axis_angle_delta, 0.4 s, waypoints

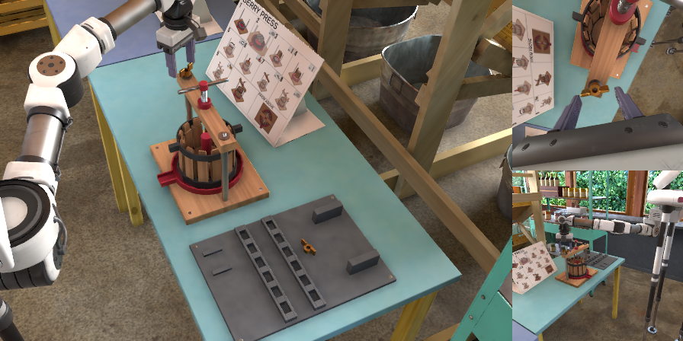R 684 513 268, 1 0 -100, -85 -53 -1, 61. Base. Camera 339 -625 1135, 31 61 -73, 91 -42 3

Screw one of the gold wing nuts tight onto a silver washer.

position: 0.0 -2.5 0.1; rotation: -0.35 0.17 0.92 1.1
base: 0.0 0.0 0.0
